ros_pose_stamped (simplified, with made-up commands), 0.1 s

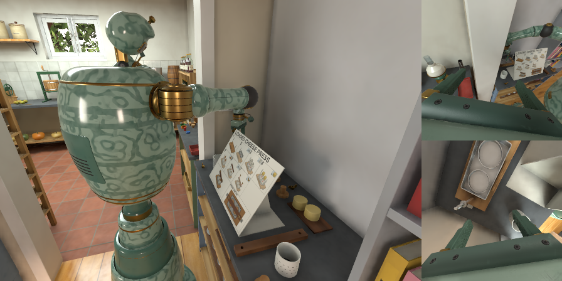R 584 -205 169, 1 -6 -100, -100 2 -1, 88. L 465 301 501, 40 -80 -45, -91 -40 -10, 110. Base. Camera -392 -657 593, 77 51 -38, 55 -83 -1
right_pose: {position: {x: 0.5838, y: -0.2051, z: 0.1687}, orientation: {x: 0.701, y: -0.712, z: 0.024, w: 0.017}}
right_gripper: {position: 0.0877}
left_pose: {position: {x: 0.4646, y: 0.3013, z: 0.5005}, orientation: {x: 0.697, y: -0.488, z: 0.462, w: 0.250}}
left_gripper: {position: 0.1100}
base: {forward: 0.0000, left: 0.0000, turn_left: 0.000}

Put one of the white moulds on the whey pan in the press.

right_pose: {position: {x: 0.5657, y: -0.1779, z: 0.1397}, orientation: {x: 0.749, y: -0.661, z: 0.043, w: 0.025}}
left_pose: {position: {x: 0.4642, y: 0.3008, z: 0.5009}, orientation: {x: 0.697, y: -0.488, z: 0.462, w: 0.250}}
